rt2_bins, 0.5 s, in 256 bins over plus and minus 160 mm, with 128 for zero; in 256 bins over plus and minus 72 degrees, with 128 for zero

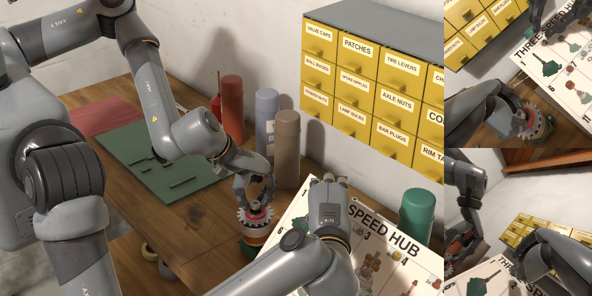R 472 -358 1131, 62 55 -56, 40 39 83, 12, tips 17 32 124, 25 61 124, 6 61 124, -14 61 121. L 448 -196 1042, 0 -1 -100, -97 22 0, 21, tips 17 -28 123, 25 -65 124, 6 -66 125, -13 -40 66. Base. Camera -139 -918 1780, 48 68 -54, 80 -60 -5

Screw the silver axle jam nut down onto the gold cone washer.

0 128 128 128 128 128 128 222 128 128 128 128 128 128 128 128 128 128 128 128 129 127 128 127 128 213 200 128 128 128 128 128 128 128 128 128 128 128 128 128 128 128
